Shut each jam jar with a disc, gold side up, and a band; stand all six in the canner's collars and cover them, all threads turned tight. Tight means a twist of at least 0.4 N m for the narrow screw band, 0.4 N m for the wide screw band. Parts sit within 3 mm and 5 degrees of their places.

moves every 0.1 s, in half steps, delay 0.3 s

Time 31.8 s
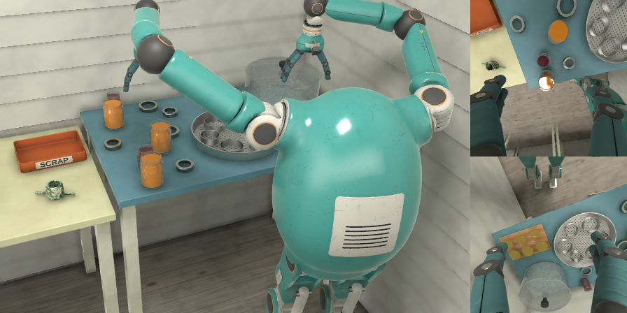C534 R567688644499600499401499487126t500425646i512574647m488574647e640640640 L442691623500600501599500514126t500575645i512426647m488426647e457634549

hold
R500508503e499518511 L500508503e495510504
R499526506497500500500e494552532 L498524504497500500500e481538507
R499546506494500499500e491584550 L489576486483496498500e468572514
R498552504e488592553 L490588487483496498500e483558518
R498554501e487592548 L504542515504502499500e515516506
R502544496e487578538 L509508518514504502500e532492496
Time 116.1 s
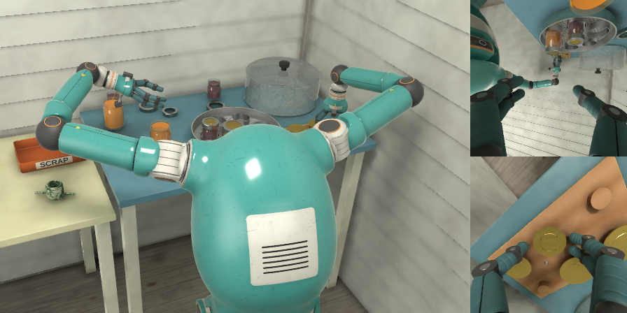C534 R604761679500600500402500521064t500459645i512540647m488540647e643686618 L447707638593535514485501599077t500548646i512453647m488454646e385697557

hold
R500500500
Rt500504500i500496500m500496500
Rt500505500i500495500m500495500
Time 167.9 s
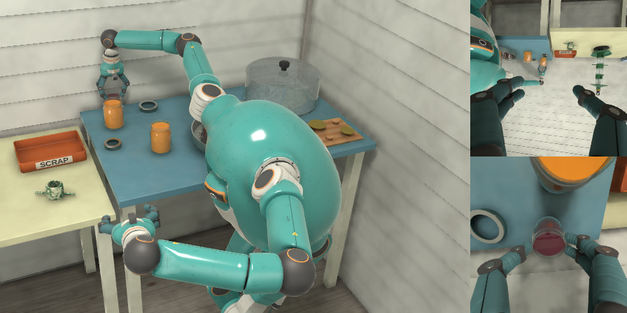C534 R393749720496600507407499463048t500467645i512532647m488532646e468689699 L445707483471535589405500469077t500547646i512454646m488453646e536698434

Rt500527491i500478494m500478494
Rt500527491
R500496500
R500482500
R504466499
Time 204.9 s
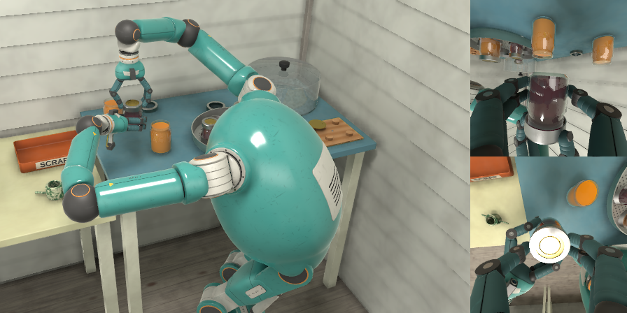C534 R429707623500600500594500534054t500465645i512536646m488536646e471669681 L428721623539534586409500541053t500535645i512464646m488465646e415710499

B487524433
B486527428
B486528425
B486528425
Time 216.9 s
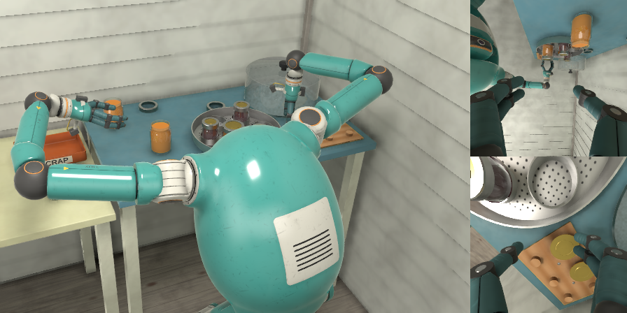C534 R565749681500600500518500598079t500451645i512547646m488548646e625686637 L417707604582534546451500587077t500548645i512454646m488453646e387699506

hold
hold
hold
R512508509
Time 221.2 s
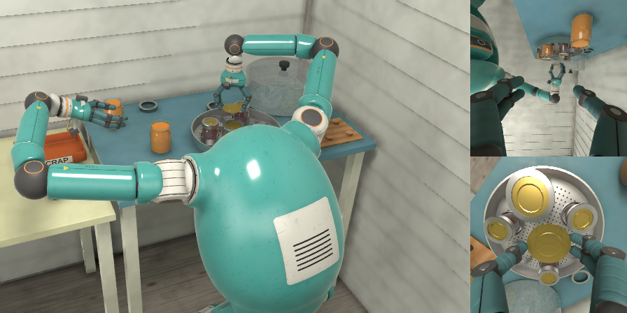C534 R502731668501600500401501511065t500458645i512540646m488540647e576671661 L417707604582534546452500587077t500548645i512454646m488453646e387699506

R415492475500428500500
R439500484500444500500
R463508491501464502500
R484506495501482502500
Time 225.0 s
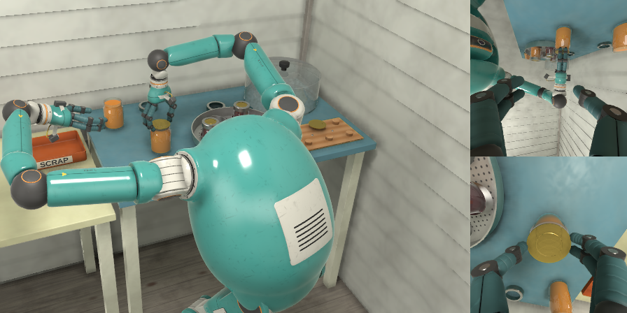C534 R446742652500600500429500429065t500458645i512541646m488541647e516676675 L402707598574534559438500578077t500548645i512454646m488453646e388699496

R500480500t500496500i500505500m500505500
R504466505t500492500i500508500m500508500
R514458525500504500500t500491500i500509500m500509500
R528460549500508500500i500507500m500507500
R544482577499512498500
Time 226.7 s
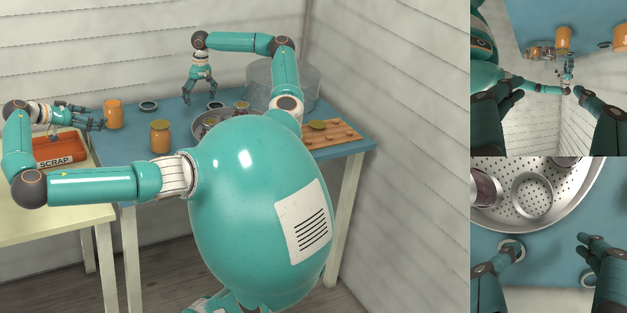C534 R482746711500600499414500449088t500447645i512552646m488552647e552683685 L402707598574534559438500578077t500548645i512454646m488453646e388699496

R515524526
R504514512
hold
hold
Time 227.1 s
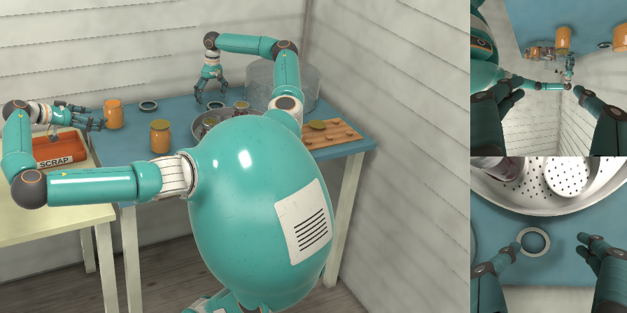C534 R490753725500600499413500450088t500447645i512552646m488552647e553687685 L402707598574534559438500578077t500548645i512454646m488453646e388699496

hold
R500500500
R501502502
R510508513
R517516525
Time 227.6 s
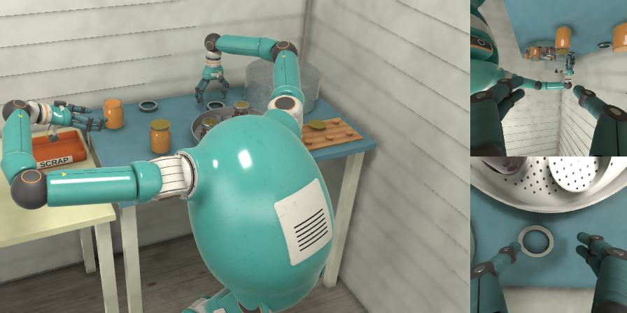C534 R490754726500600500413500450088t500447645i512552646m488552647e553687686 L402707598574534559438500578077t500548645i512454646m488453646e388699496

R519530531
R516540528
R511538517
R504530505
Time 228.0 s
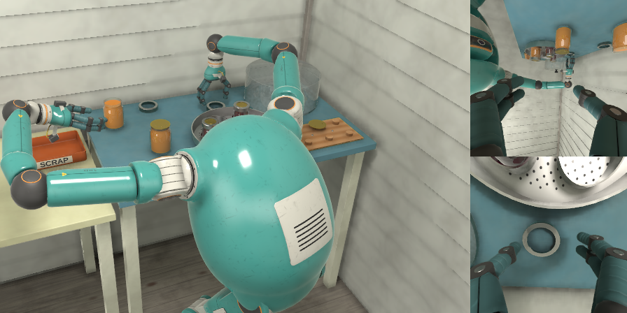C534 R493758730500600500413500450088t500447645i512552646m488552647e553689686 L402707598574534559438500578077t500548645i512454646m488453646e388699496

R500520500e497502500
R499512498
R500506500
R500504500
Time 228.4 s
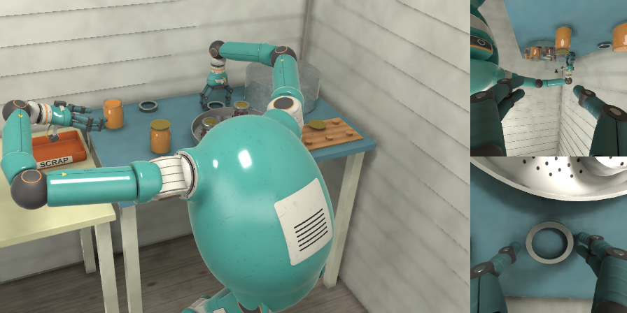C534 R495765732500600500413500450088t500447645i512552646m488552647e552692687 L402707598574534559438500578077t500548645i512454646m488453646e388699496

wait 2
Rt500509500i500491500m500492500
Ri500488500m500488500
Rt500510500i500488500m500488500
Rt500500501i500500501m500501500
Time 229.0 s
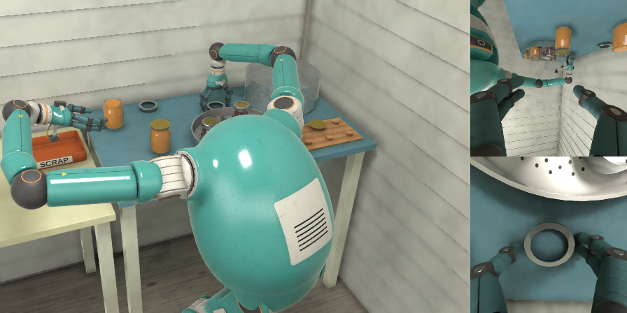C534 R495765732500600500413500450088t500447645i512552646m488552647e552692687 L402707598574534559438500578077t500548645i512454646m488453646e388699496

Rt500505500i500499500m500499500
Rt500511500i500495500m500495500
Rt500512499i500491499m500492499
Rt500514499i500487499m500488499
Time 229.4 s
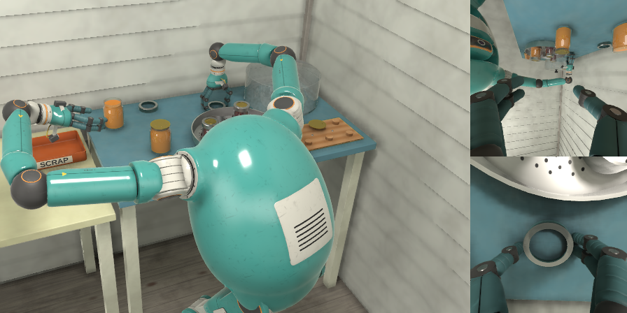C534 R495765732500600500413500450074t500453646i512544647m488545647e552692687 L402707598574534559438500578077t500548645i512454646m488453646e388699496

Rm500487499
Rt500514498
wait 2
R500482500500498500500
R499460498500494500500
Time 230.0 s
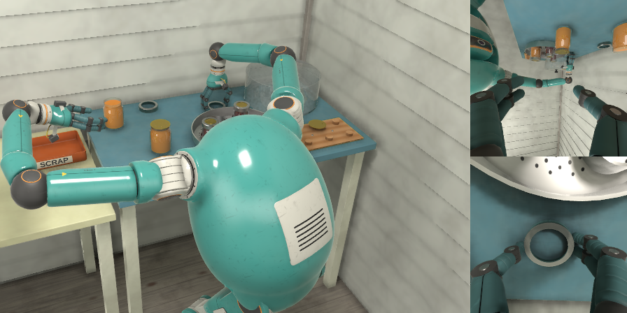C534 R495765732500600500413500450070t500456645i512543647m488543647e552692687 L402707598574534559438500578077t500548645i512454646m488453646e388699496

R494436489501478502500
R488426474500460500500
R466430443500448500500e501464492
R447444412500440500500
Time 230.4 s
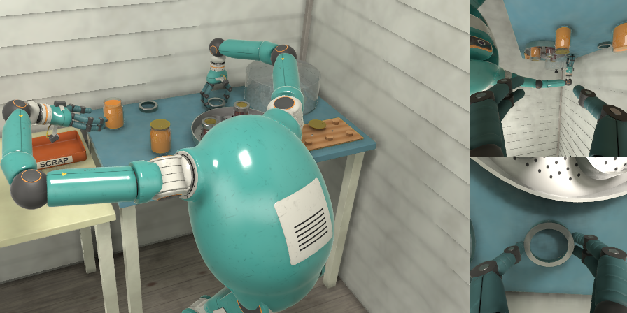C534 R494757731500600500418500443070t500456645i512543647m488543647e553689686 L402707598574534559438500578077t500548645i512454646m488453646e388699496

R439456395502436499500
R436466391502438499500
R433470390499438498500e464482495
R434470392497438500500e455482494
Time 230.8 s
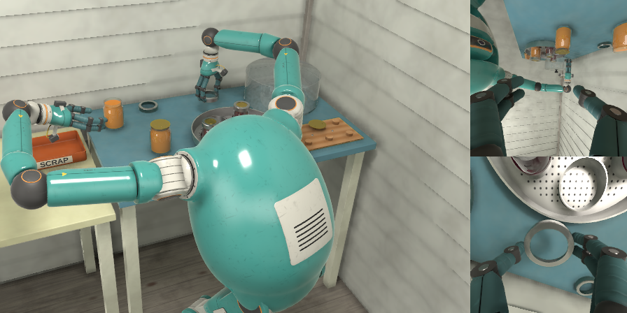C534 R484744714500600501450500414070t500456645i512543647m488543647e553683684 L402707598574534559438500578077t500548645i512454646m488453646e388699496

R434468389497436500500e450478491
R434468389500436500500
R436470391500438500500
R436472395500438500500
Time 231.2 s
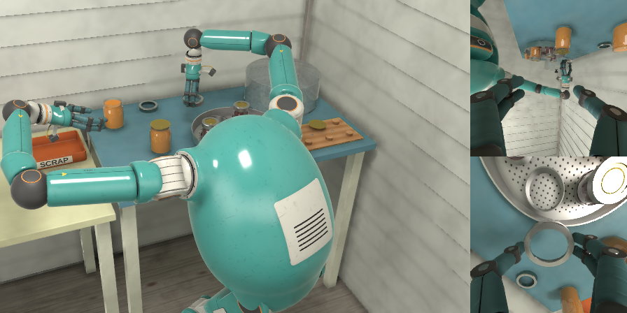C534 R469737690500600500496500400070t500456645i512543647m488543647e543679683 L402707598574534558438500578077t500548645i512454646m488453646e388699496

R443474407500438500500e434486480
R454478424499440498500e443486478
R468484446499454498500
R477490464498470501500
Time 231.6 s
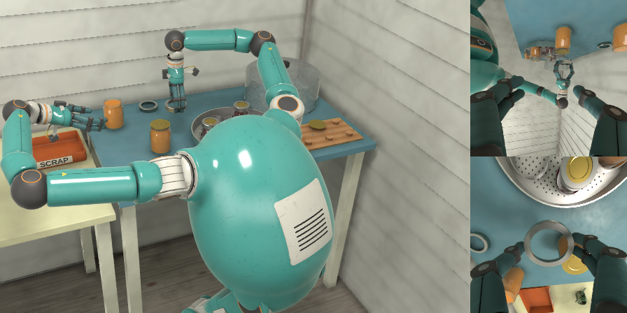C534 R455731667500600501543501410070t500456645i512543647m488543647e528675680 L402707598574534558438500578077t500548645i512454646m488453646e388699496

R489496483498484501500
R498500494
R500500500
hold
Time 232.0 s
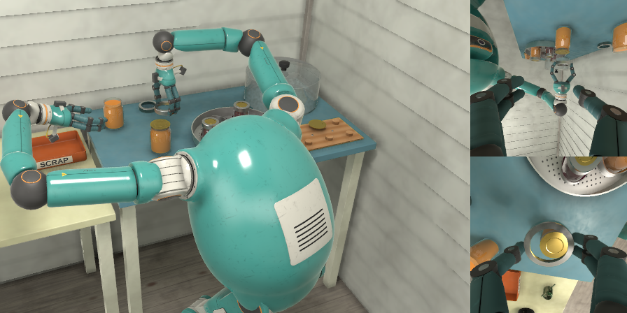C534 R449728658500600500565500424070t500456645i512543647m488543647e522675677 L402707598574534559438500578077t500548645i512454646m488453646e388699496

R499502498
R493510488
R486522475
R481536469
R484544472
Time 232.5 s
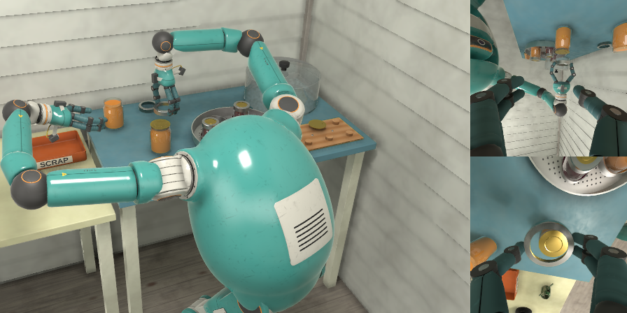C534 R449729657500600500565500424070t500456645i512543647m488543647e521675677 L402707598574534559438500578077t500548645i512454646m488453646e388699496

R489542483
R496532495e496508501
R500522500
R500512500
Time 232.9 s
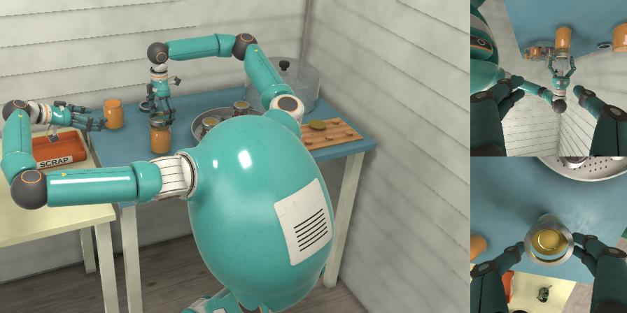C534 R445738652500600500565500424070t500456645i512543647m488543647e516679676 L402707598574534559438500578077t500548645i512454646m488453646e388699496

R500506500
hold
hold
R500506500501508502500
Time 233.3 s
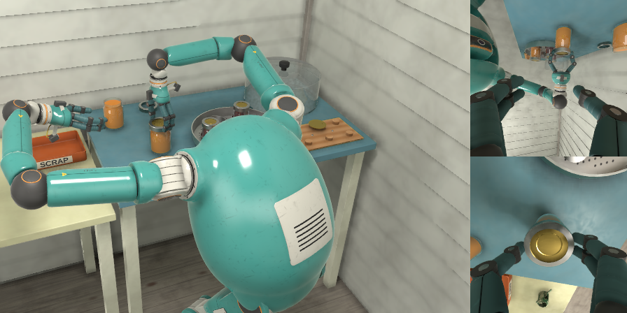C534 R445741652500600500565500424070t500456645i512543647m488543647e516679676 L402707598574534559438500578077t500548645i512454646m488453646e388699496

R500510500501518502500
R500512500500528500500
R500514500500542500500
R500514500500568500500e498494497
R500514500500590500500e498486494
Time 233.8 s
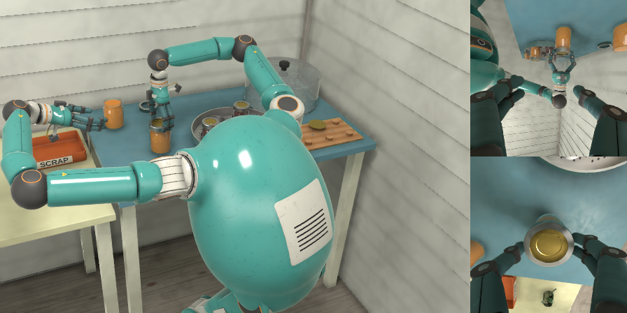C534 R446741652499600500555500416070t500456645i512543646m488543646e516679677 L402707598574534559438500578077t500548645i512454646m488453646e388699496

R501514502500602500500e498486494
R501514502500604500500
R501514502500604500500
R501514502499604498500e495490494
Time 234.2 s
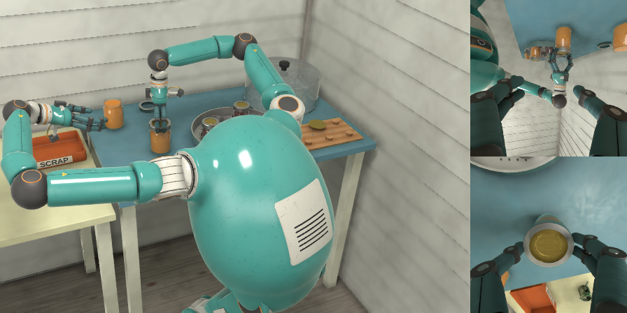C534 R446742652499600500496500400070t500455645i512542646m488543646e516676676 L402707598574534559438500578077t500548645i512454646m488453646e388699496

R501514502499604498500e497486492
R501514502500604500500e497486492
R501514502500604500500e497488492
R501514502499604498500e497488492
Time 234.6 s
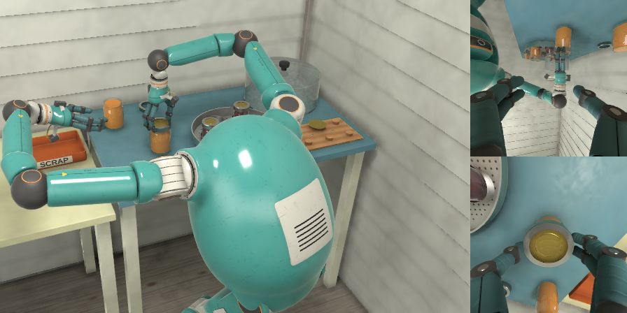C534 R445742652499600500427499431070t500455645i512542646m488543646e516673674 L402707598574534559438500578077t500548645i512454646m488453646e388699496

R501514502499604498500e497488492
R501514502500604500500e498484491
R503514500500604500500
R503514500499602498500
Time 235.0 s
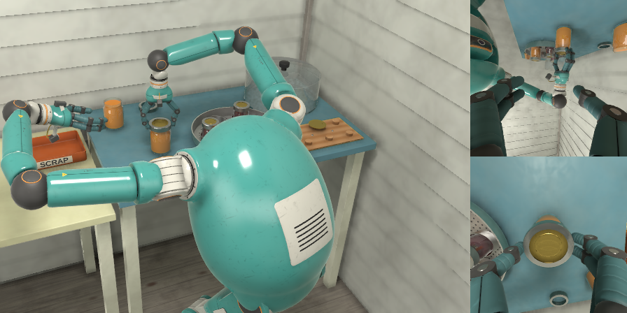C534 R445742651500600500400500502070t500455645i512542646m488543646e516670672 L402707598574534559438500578077t500548645i512454646m488453646e388699496

R501514502499600498500e494486489
R501514502500594500500
R503512500500576500500
R503512500499556498500
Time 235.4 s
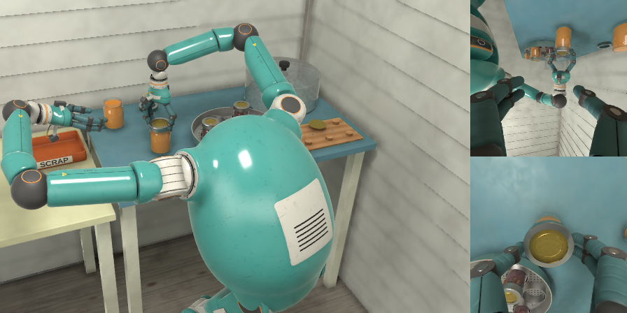C534 R445742651500600500429500571070t500455645i512542646m488543646e516666670 L402707598574534559438500578077t500548645i512454646m488453646e388699496

R501514502499532498500
hold
hold
hold
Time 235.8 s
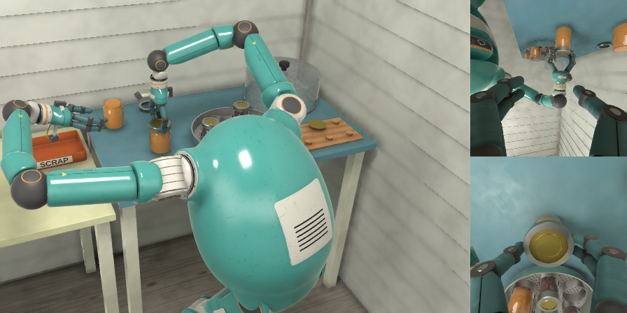C534 R445742651500600500465500594070t500455645i512542646m488543646e516664669 L402707598574534559438500578077t500548645i512454646m488453646e388699496

R502498499 Lt500503500i500496500m500496500
R502482499502492499500 Lt500507500i500492500m500493500
R502468499500468500500e506488495
R504458495500440500500e509490498
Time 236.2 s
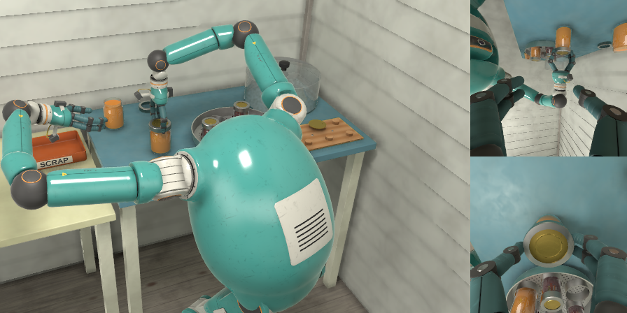C534 R446742651500600500466500594070t500455645i512543647m488543646e516664669 L402707598574534559438500578078t500548645i512453646m488453647e388699496

R505458494500418500500e508498504
R504458492500406500500e506502505
R505460491500400500500e506504505
R507462489502398499500e505502504
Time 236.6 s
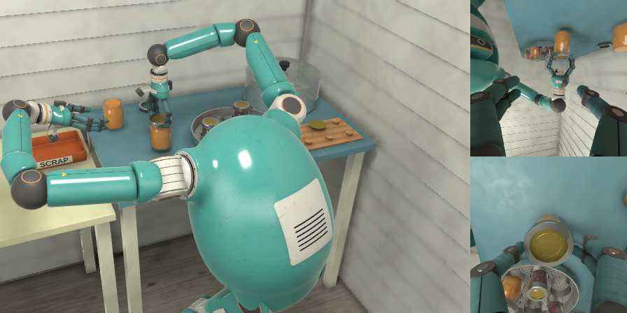C534 R446734650500600500431500572070t500455645i512543647m488543647e518662669 L402707598574534559438500578091t500555645i512447646m488447647e388699496

R507462489502400499500e502502503
R507462489499400498500e504504505
R507464489499400498500e502504503
R507464489502400499500e501502502 L502502503
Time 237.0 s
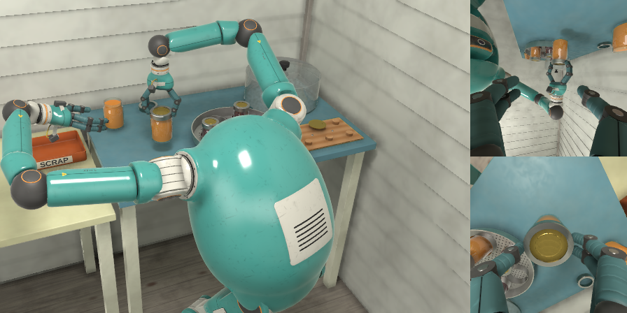C534 R447726648500600500400500504070t500455645i512543647m488543647e519663670 L402707598574534559438500578091t500555645i512447646m488447646e388699496

R507462489502398499500e498502501 L514504512
R506462488500398500500e498502501 L528508524
R506464488500398500500e497502500 L546512540
R509464488502400499500e497502500 L563516555
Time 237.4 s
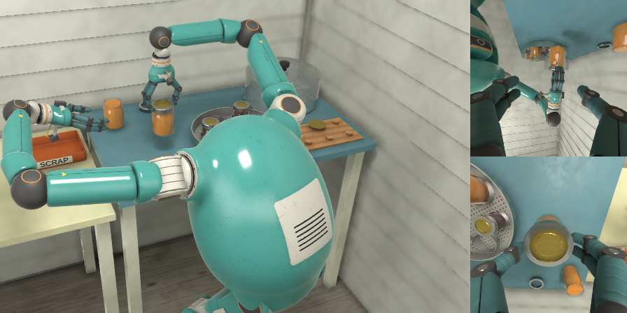C534 R449718646500600500425500434070t500455645i512543647m488543647e519664671 L403707599574534559438500578091t500555645i512446646m488447646e388699497

R509464488502400499500e494502499 L580520567
R506464488499400498500e493502498 L591524579
R506464488499400498500e493502498 L595526583500498500500
R507464489502404499500e493502498 L595524583
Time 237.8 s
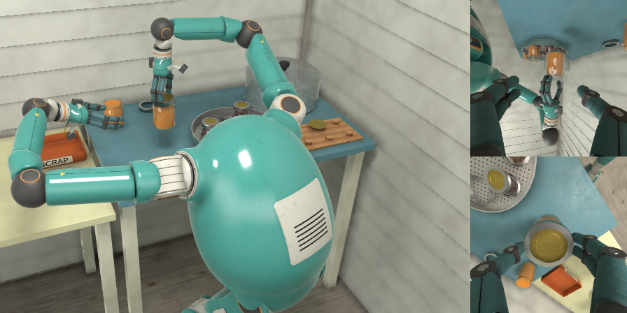C534 R451710644500600500492500400070t500455645i512543647m488543647e519664671 L417711611574534558438500578091t500555645i512446646m488447646e385704504

R507464489500426500500e492500496 L591522579
R505470491500454500500e496496495 L583522572
R504480495500476500500e499494496 L567518557
Re500496497 L547512542
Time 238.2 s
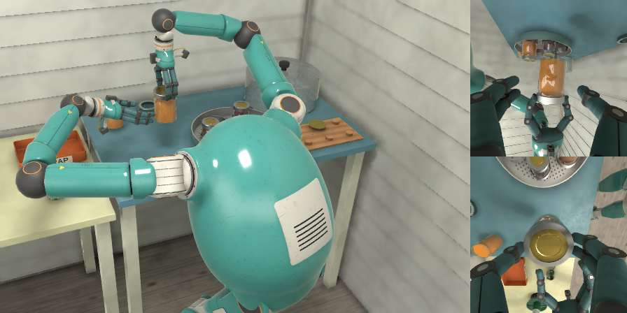C534 R452703641500600500556500417070t500455645i512543647m488543647e517665670 L438716629574534558438500578091t500555645i512446646m488447646e382709522

L531508527
L519506518
L510504510
hold
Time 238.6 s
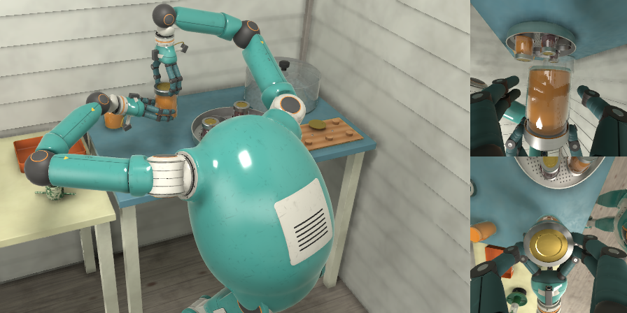C534 R452700641500600500565500424070t500455645i512543647m488543647e517664670 L449719639574534559438500578091t500555645i512446646m488447646e383710534

hold
hold
hold
hold
hold
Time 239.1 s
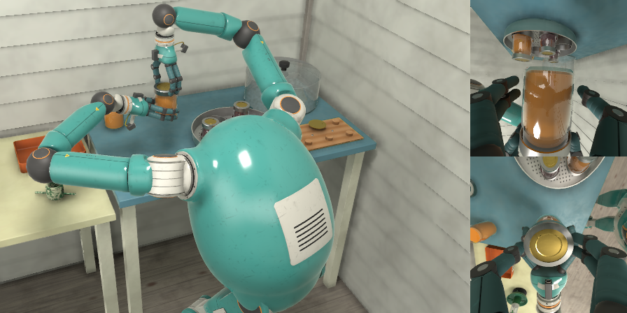C534 R452700641500600500565500424070t500455645i512543647m488543647e517664670 L451720640573534559437500578091t500555645i512446646m488447646e383710536

hold
Lt500488500i500508500m500507500
L498500501t500483500i500513500m500512500
Lt500486500i500513500m500512500
Lt500495500i500512500m500512500
Lt500501500i500505500m500504500
Lt500485498i500514499m500514499
Lt500470494i500523497m500523497
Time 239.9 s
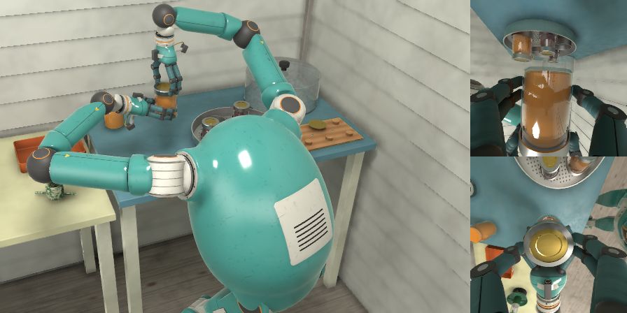C534 R452700641500600500565500424070t500455645i512543647m488543647e517664670 L451720641573534559437500578070t500544645i512456646m488456647e383710536

Lt500467492i500526495m500526495
Lt500463489i500531493m500531493
Li500532493
Lt500463490 B500500499
B500500492
B500500480
B500500465
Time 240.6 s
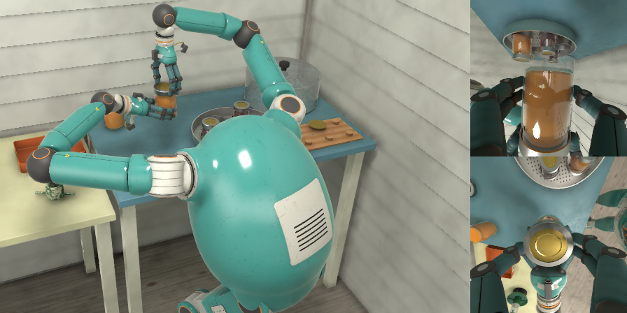C534 R452700641500600500565500424070t500455645i512542647m488543647e517664670 L451720641573534559437500578067t500542645i512458646m488458647e383710536

B500500452
B500500442
B500500434
B500500430
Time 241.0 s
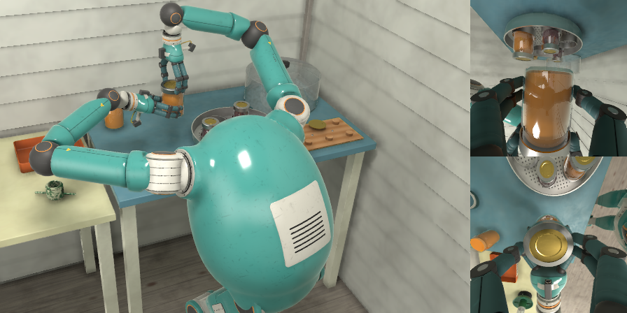C534 R461700647500600500557500418070t500455645i512542647m488543647e529664670 L460720647579534551445500584067t500542645i512458646m488458647e382710550

B500500429
B500500431
B500500435
B500500444
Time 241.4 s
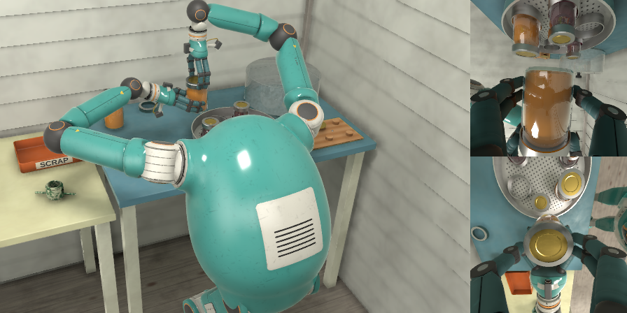C534 R483700657499600500538500408070t500455645i512542647m488543647e554664665 L481720658588534534464500593067t500542645i512458646m488458647e385710579

B500500455
B500500468
R499498498 B500500483
hold
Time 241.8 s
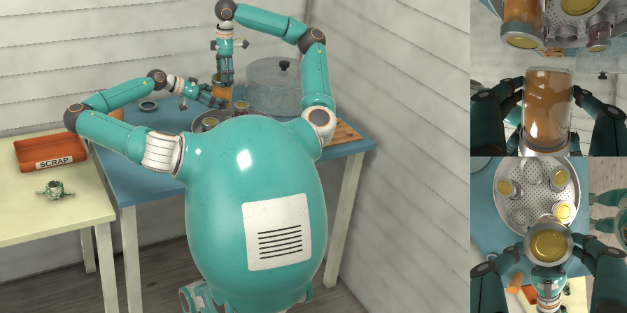C534 R503700662499600500522500402070t500455645i512542647m488543647e574664658 L501720663592534518481500598067t500542645i512458646m488458647e393710602

Rm500490500
hold
hold
hold
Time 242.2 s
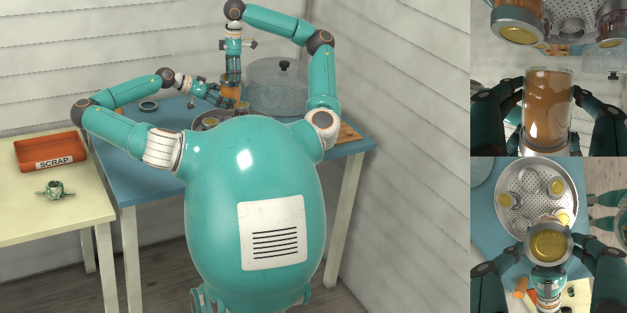C534 R506700663499600500519500402070t500455645i512542647m488543647e577664656 L504720664593534515484500599067t500542645i512458646m488458647e394710606

R500498500500524500500t500519498i500486498m500487499
R500498500500550500500t500531494i500477496m500477497
R500498500500576500500t500538490i500471493m500471494
R500498500500594500500t500538490e507478487
R500498500501604502500t500539489i500470493m500470494
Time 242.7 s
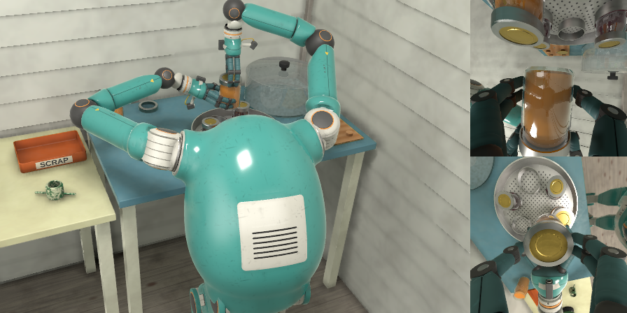C534 R506700663500600500506500400070t500456645i512542647m488543647e577664656 L504720664593534515484500599067t500542645i512458646m488458647e394710606

R502498499501606502500e506476485
R502500499500606500500
R500498500500606500500e503480485
R500498500500606500500
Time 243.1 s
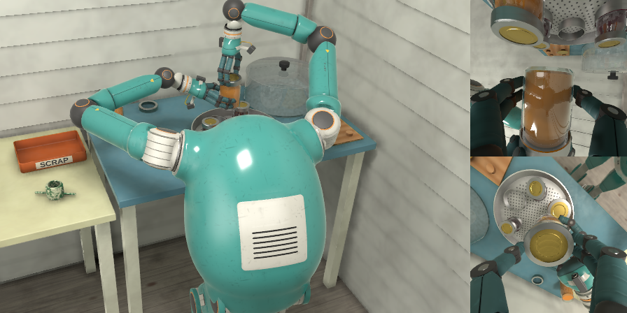C534 R506700663500600501440500420068t500456645i512542646m488542647e578659653 L504720664593534515484500599067t500542645i512458646m488458647e394710606

R500498500501606502500e504476482
R502498499501606502500
R502498499500606500500e501476482
R500500500500606500500e499490493
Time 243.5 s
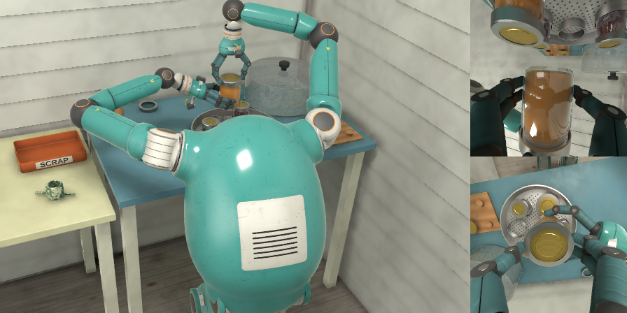C534 R506701663500600500401500488068t500457645i512542646m488542647e578654650 L504720664593534515484500599067t500542645i512458646m488458647e394710606

R500498500500606500500
R503500500500606500500e500502500
R502498499500604500500
R502498499500604500500e501502502
